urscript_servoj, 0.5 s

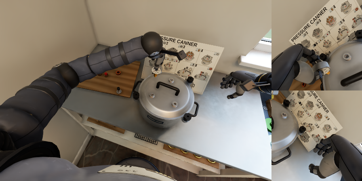R joints 14 42 -1 123 47 -90 9, 482 -300 277, 0 0 -100, 96 27 0, 34, tips 16 22 124, 21 71 125, 4 72 125, -13 72 121, -28 74 109. L joints 60 18 -65 98 32 -86 53, 573 -1 268, 0 0 -100, -98 21 0, 15, tips 16 -31 124, 24 -61 125, 6 -61 125, -10 -43 56, -22 -41 51. Torso joints 891. Base. Head 12 57. Camera 119 14 729, 54 11 -84, 20 -98 0
servoj([0.2472, 0.7297, -0.0089, 2.1453, 0.8120, -1.5713, 0.1621]) # right
rq_move(164) # right
set_thumb([0.016, 0.022, 0.124]) # right
set_index([0.021, 0.071, 0.125]) # right
set_middle([0.004, 0.072, 0.125]) # right
set_ring([-0.013, 0.072, 0.121]) # right
set_little([-0.028, 0.074, 0.109]) # right
servoj([1.0513, 0.3102, -1.1274, 1.7057, 0.5653, -1.4967, 0.9310]) # left
rq_move(216) # left
set_thumb([0.016, -0.031, 0.124]) # left
set_index([0.024, -0.061, 0.125]) # left
set_middle([0.006, -0.061, 0.125]) # left
set_ring([-0.010, -0.043, 0.056]) # left
set_little([-0.022, -0.041, 0.051]) # left
set_torso([0.891])
set_base([0.000, 0.000, 0.0000])
set_head([0.2008, 0.9912])

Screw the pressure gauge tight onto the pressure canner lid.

servoj([0.2526, 0.7296, -0.0106, 2.1481, 0.8130, -1.5769, 0.1657]) # right
set_thumb([0.015, 0.022, 0.124]) # right
set_index([0.022, 0.072, 0.125]) # right
servoj([1.1149, 0.0935, -1.1794, 1.5311, 0.5403, -1.4988, 0.9599]) # left
rq_move(254) # left
set_thumb([0.017, -0.049, 0.118]) # left
set_index([0.023, -0.053, 0.122]) # left
set_middle([0.006, -0.051, 0.121]) # left
set_little([-0.021, -0.040, 0.052]) # left
set_torso([0.890])
set_base([0.000, 0.000, -0.0002])
